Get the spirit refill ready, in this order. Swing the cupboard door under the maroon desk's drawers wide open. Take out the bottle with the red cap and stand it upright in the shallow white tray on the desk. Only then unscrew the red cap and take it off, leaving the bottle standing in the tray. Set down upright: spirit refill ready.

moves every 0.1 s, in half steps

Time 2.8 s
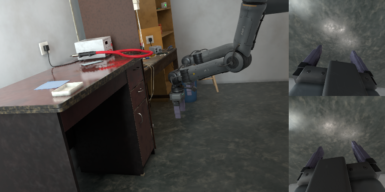C518 R558649695500600500536500593094e637573656 L529651609500600500536500593094e593572550

R500500500500500500460 L500500500500500500481
R502494481503498505460 L501496488503502505500
R508482452504494513460 L504490471503504512500
R516476423506492517460 L509486451506506517500
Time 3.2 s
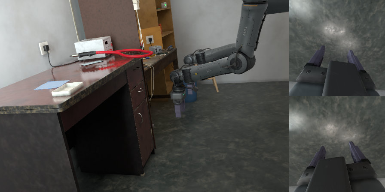C518 R558646688493600502533500594071e642574652 L529649605494600502538500592075e596573545

R518474409506490522460 L511482441511508522500
R517468407508488525472 L510480439512508525500
R515464408508490525500 L509476440511506528500
R515466408506490526500 L509476437511506526500
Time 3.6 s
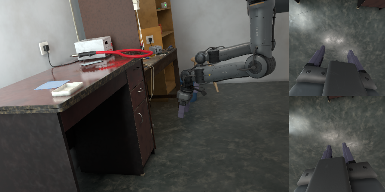C518 R562639667475597507526500597036e661575644 L532644592475596512543500590075e608575526

R514466406506488526500 L509476436512506525500
R516466405505488524500 L509474433513504527500
R515464404505488524500 L510472430513502527500
R515464404504490527500 L510472429513500527500
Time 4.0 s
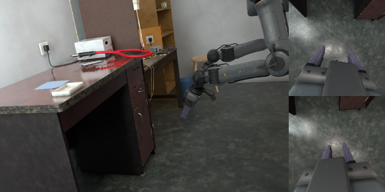C518 R566631646456589508517500599036e677573648 L534638576457588522546500589075e621571507

R515464404504490527500e542488513 L510472429515498526500
R515464404503488525500 L513470427512496525500
R515464404502488526500 L512470425512496525500
R516464405502488526500 L510470426513494527500
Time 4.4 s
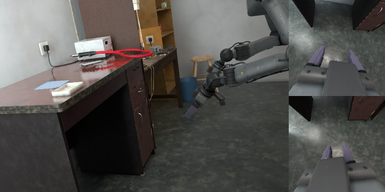C518 R569624627440580506510500600036e685570649 L536632562442577528544500590075e633561490

R517462403502488526500 L512468425511492528500
R517462403502490526500 L513468422511490526500
R517462403502490526500 L513470422511490526500
R516462401500488527500 L511468423511488526500
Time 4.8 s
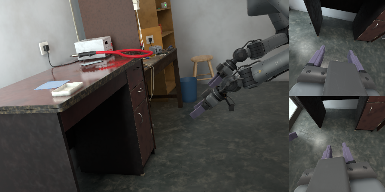C518 R573614602424565500500500600036e691568642 L540624543425559530536500593075e644550480

R517462403500488527500 L513468422508488525500
R516462405500490527500 L514470424508488525500
R517462403497490526500 L512470425508488525500
R517466412498490523500 L511472432507488523500
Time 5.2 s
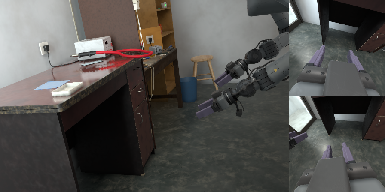C518 R577606581413548493492500600036e693566636 L542617526413541525528500596075e652541477

R515470426499490521500 L510478444505490520500
R510480453498494514500 L506486466503494512500
R502492481 L501494488
hold
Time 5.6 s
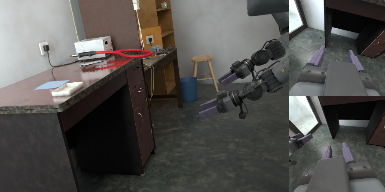C518 R579602572409540490489500599036e693565633 L544614519409535523524500597075e656538478

hold
hold
hold
hold
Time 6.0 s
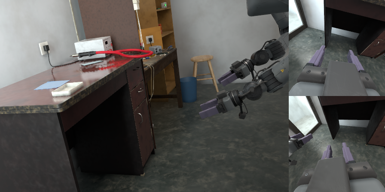C518 R579602572409541489488500599036e693565633 L544614520409535523524500597075e656538478

R500504500 L500504500
R500512500e496514506 L500510500e496510497
R501520502e496524506 L500518500e498520496
R501524502e501530502 L500526500e499528498
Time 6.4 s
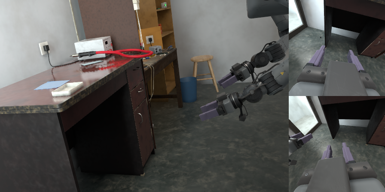C518 R579606572409541489488500599036e693568634 L543618519409535523524500597075e656540477

R500530500e502532499 L500532500e500532500
R500538500e500538500 L500538500e500538500
R498544501e498540501 L500544500e499542503
R498550501e498540501 L500550500e497546504
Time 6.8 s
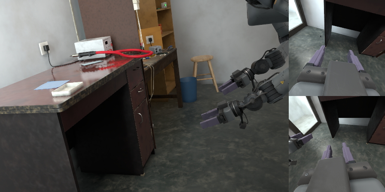C518 R579615572409541489488500599036e693576634 L544627519409535523524500597075e656549478

R500546500e498540501 L500546500e499544503
R500540500e500540500 L500540500e500540500
R500542500e500540500 L502540499e500540500
R500542500e500540500 L502542499e500540500
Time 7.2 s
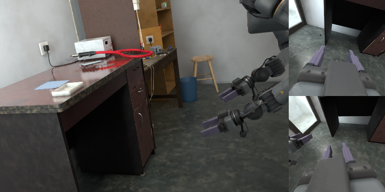C518 R578625572409541489488500599036e692585634 L544637519409535523524500597075e655558478

R500538500e500540500 L500538500e500540500
R500538500e500540500 L498538501e500540500
R502540499e500540500 L500540500e500540500
R502540499e500540500 L500540500e500540500
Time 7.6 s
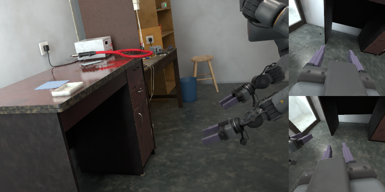C518 R579633572409541489488500599036e692594634 L544645520409535523524500597075e655567478

R500538500e500540500 L500538500e500538500
R500540500e500540500 L500540500e500540500
R500540500e500540500 L500540500e500540500
R500538500e502540499 L500538500e500538500
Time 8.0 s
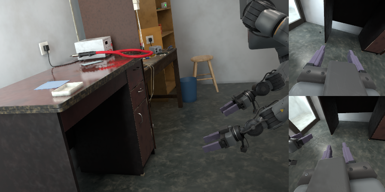C518 R579641572409541489488500599036e692603634 L544653520409535523524500597075e655576478

R500540500e500540500 L500540500e500540500
R500540500e500540500 L500540500e500540500
R500538500e500540500 L500538500e500540500
R500540500e500540500 L500542500e500540500
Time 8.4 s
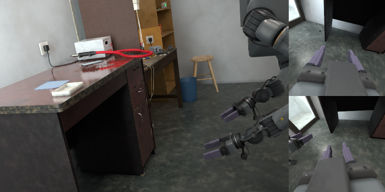C518 R579651572409541489488500599036e693612634 L544663520409535523524500597075e656585478

R500540500e500540500 L500540500e500540500
R498538501e500540500 L500538500e500538500
R500540500e500540500 L502540499e500540500
R500538500e500540500 L500538500e499540498
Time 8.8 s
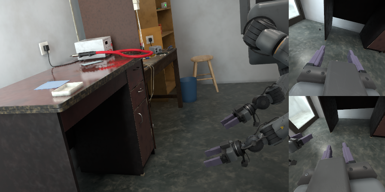C518 R579660572409541489488500599036e692621634 L544672519409535523524500597075e656594478

R500538500e500540500 L500538500e499540498
R500540500e500540500 L500540500e500540500
R500540500e500540500 L500540500e500540500
R500542500e500540500 L500542500e500542500
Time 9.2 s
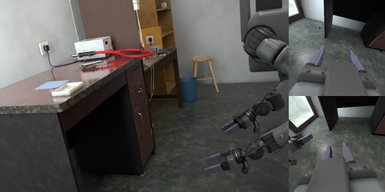C518 R579669572409541489488500599036e692630634 L544681520409535523524500597075e655603478

R500542500e500540500 L500542500e500542500
R500540500e500540500 L500540500e500540500
R500538500e500540500 L500538500e500540500
R500540500e500540500 L500540500e500540500
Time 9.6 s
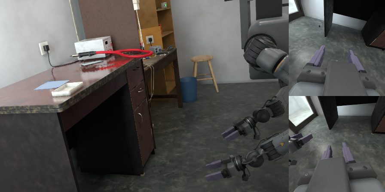C518 R579678572409541489488500599036e692639634 L544690520409535523524500597075e655612478

R500540500e500540500 L500540500e500540500
R500538500e502540499 L500536500e500538500
R500532500e502540499 L500532500e501536497
R500526500e503536501 L500526500e503532496
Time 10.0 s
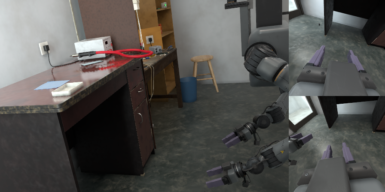C518 R579686572409541489488500599036e693648634 L544698520409535523524500597075e656621478

R500520500e503526501 L500520500e501522497
R500512500e500512500 L500512500e500512500
Re500504500
hold
L500502500
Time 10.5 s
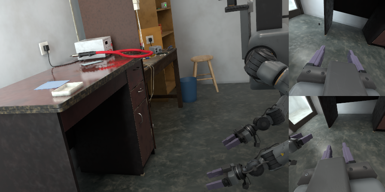C518 R579688572409541489488500599036e693652634 L544700519409535523524500597075e656624477

hold
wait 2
B503498500
B509495499
B515491498
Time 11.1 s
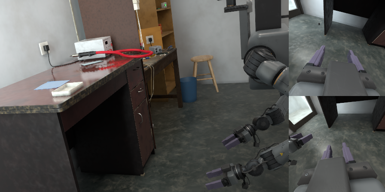C518 R578688574409541489489500599036e692652635 L543700521409535523524500597075e655624479

B521487497
B527483496
B533479496
B537476496
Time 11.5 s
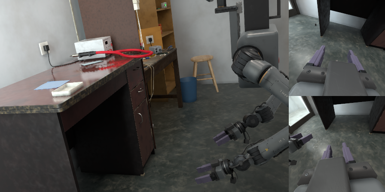C518 R568688587409541491490500599036e684652645 L532700535409535524526500597075e645624490

B541474495
B546472494
B550469494
B553467493
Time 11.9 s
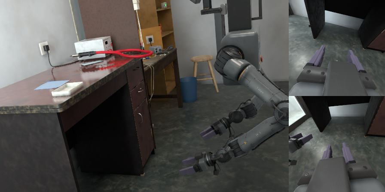C518 R555688605409541492491500600036e671652664 L519700554410535525527500596075e630624509

B555465493
B557464493
B559463493
B559463492
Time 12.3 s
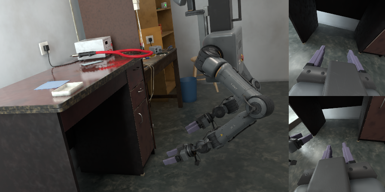C518 R535688636409541494494500600036e655652687 L498700585410535528529500596075e610624533

B559463492
B559463493
B558463493
B555465493
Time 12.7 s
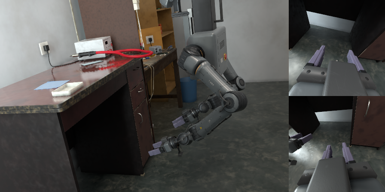C518 R518688663409540497496500600036e639652712 L479700613411535530532500595075e590624559

B553467493
B550468494
B547470494
B543474494
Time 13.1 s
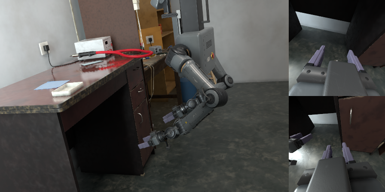C518 R504688687409541498498500600036e625652734 L464700637412535531534500594075e574624582

B538477495
B533479496
B528482497
B522486497
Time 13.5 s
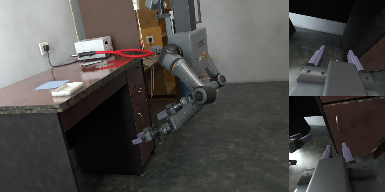C518 R495688702409540499499500600036e616652748 L455700653412535533535500594075e563624597

B516490498
B510494499
hold
hold
